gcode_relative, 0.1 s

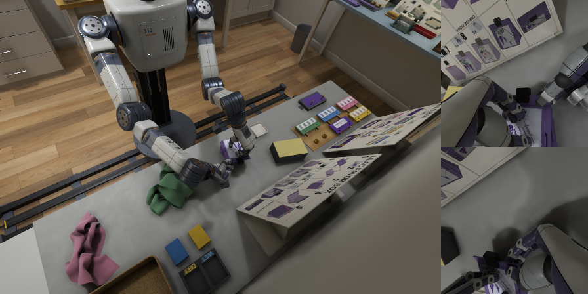R 673 14 47, -34 92 -17, 32 -6 -95, 0, tips 15 38 124, 23 52 125, 6 52 125, -10 43 56, -22 42 51. L 652 65 63, -15 -2 -99, -94 -31 15, 23, tips 16 -11 125, 23 -48 124, 6 -50 125, -10 -43 56, -22 -42 51. Base. Camera 964 -326 802, -41 38 -83, 55 83 11

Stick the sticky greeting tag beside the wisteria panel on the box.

T2 G91 G1 X0.0 Y0.0 Z0.0 A0.0 B0.0 C0.0 S23.4
